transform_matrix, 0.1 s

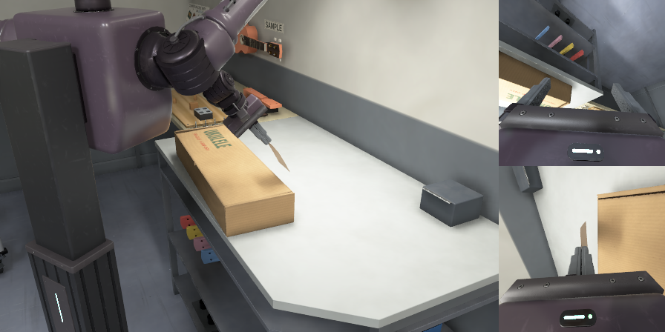R 409 -194 229, 50 -37 -78, -63 46 -62, 0. L 347 362 173, 47 0 -88, 0 100 0, 110. Base. Camera -601 -801 683, 76 50 -41, 54 -84 -2
right matrix: -0.592 -0.633 0.499 0.409 -0.806 0.464 -0.367 -0.194 0.000 -0.620 -0.785 0.229; gripper: 0.000
left matrix: -0.884 -0.003 0.467 0.347 -0.002 1.000 0.002 0.362 -0.467 0.001 -0.884 0.173; gripper: 0.110
base: 0.000 0.000 0.000

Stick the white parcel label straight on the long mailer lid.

right matrix: -0.595 -0.670 0.444 0.393 -0.804 0.494 -0.331 -0.141 0.002 -0.554 -0.833 0.227
left matrix: -0.884 -0.003 0.467 0.347 -0.002 1.000 0.002 0.363 -0.467 0.001 -0.884 0.173
